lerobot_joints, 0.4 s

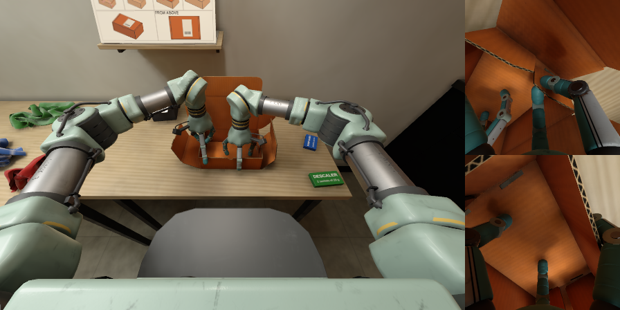R joints 83 14 -90 81 -124 110 93, 502 -26 21, -15 1 -99, -47 88 8, 95, tips 0 -55 146, 48 27 146, -48 29 146. L joints 82 25 -81 87 -138 116 93, 555 119 57, 5 0 -100, 33 94 2, 69, tips 0 5 145, 98 -56 126, -3 -10 137. Torso joints 268. Base. Head 0 50. Camera 100 1 519, 64 0 -77, 0 -100 0
{"right_j1.pos": 83.4, "right_j2.pos": 13.6, "right_j3.pos": -89.9, "right_j4.pos": 80.8, "right_j5.pos": -123.8, "right_j6.pos": 110.0, "right_j7.pos": 93.2, "right_grip.pos": 67, "right_thumb_x.pos": 0.0, "right_thumb_y.pos": -54.7, "right_thumb_z.pos": 146.2, "right_index_x.pos": 48.4, "right_index_y.pos": 27.4, "right_index_z.pos": 146.3, "right_middle_x.pos": -48.4, "right_middle_y.pos": 28.6, "right_middle_z.pos": 145.6, "left_j1.pos": 82.3, "left_j2.pos": 25.2, "left_j3.pos": -80.6, "left_j4.pos": 87.1, "left_j5.pos": -138.4, "left_j6.pos": 115.8, "left_j7.pos": 92.6, "left_grip.pos": 49, "left_thumb_x.pos": 0.0, "left_thumb_y.pos": 4.6, "left_thumb_z.pos": 144.9, "left_index_x.pos": 98.3, "left_index_y.pos": -56.4, "left_index_z.pos": 126.0, "left_middle_x.pos": -2.7, "left_middle_y.pos": -9.7, "left_middle_z.pos": 136.8, "t1.pos": 267.6, "forward.pos": 0.0, "left.pos": 0.0, "turn_left.pos": 0.0, "pan.pos": -0.1, "tilt.pos": 50.0}

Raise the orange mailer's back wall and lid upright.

{"right_j1.pos": 82.5, "right_j2.pos": 13.2, "right_j3.pos": -90.3, "right_j4.pos": 79.0, "right_j5.pos": -123.0, "right_j6.pos": 110.1, "right_j7.pos": 91.9, "right_grip.pos": 66, "right_thumb_x.pos": 0.0, "right_thumb_y.pos": -53.7, "right_thumb_z.pos": 146.2, "right_index_x.pos": 47.8, "right_index_y.pos": 27.2, "right_index_z.pos": 146.5, "right_middle_x.pos": -48.1, "right_middle_y.pos": 27.7, "right_middle_z.pos": 146.6, "left_j1.pos": 81.0, "left_j2.pos": 26.4, "left_j3.pos": -80.1, "left_j4.pos": 90.6, "left_j5.pos": -140.9, "left_j6.pos": 113.6, "left_j7.pos": 95.7, "left_grip.pos": 46, "left_thumb_x.pos": 0.0, "left_thumb_y.pos": -4.2, "left_thumb_z.pos": 136.1, "left_index_x.pos": 95.1, "left_index_y.pos": -55.7, "left_index_z.pos": 128.6, "left_middle_x.pos": 8.6, "left_middle_y.pos": 5.2, "left_middle_z.pos": 123.5, "t1.pos": 267.1, "forward.pos": 0.0, "left.pos": 0.1, "turn_left.pos": 0.0, "pan.pos": -0.1, "tilt.pos": 50.0}
